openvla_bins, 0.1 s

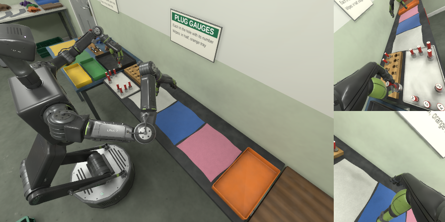R -15 -124 925, 1 66 75, 77 -49 41, 96, tips 15 -12 123, 21 106 124, 4 106 125, -13 107 122, -28 104 102. L -373 -393 1202, 2 66 75, -97 -18 18, 4, tips 16 -37 124, 23 -53 125, 6 -60 126, -10 -42 56, -22 -42 51. Base. Camera 794, -1 -66 -75

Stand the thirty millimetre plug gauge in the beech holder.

128 128 128 128 128 128 255 128 128 128 128 128 128 128 128 128 128 128 128 128 128 128 141 125 126 129 122 122 0 128 128 128 128 128 128 128 128 128 128 128 128 128 128 128 128 128 128
